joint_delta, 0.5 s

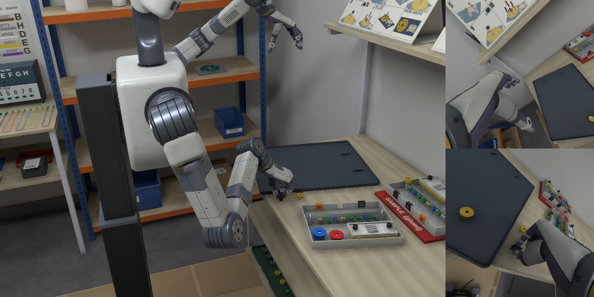R joints 15 6 -55 108 -17 -94 59, 431 17 22, 0 0 -100, 99 -13 0, 0, tips 15 35 124, 16 57 125, 7 44 74, -10 40 66, -21 39 59. L joints 96 57 -58 103 75 -98 40, 551 297 464, 0 0 -100, -100 0 0, 96, tips 15 12 123, 21 -106 124, 4 -106 125, -13 -107 122, -28 -104 102. Torso joints 765. Base. Camera -8 -1138 814, 19 88 -44, 97 -23 -6

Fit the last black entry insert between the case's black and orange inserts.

R511501507533516477473499t501514495i502486495m500500495r500500495l501501495 B500500500
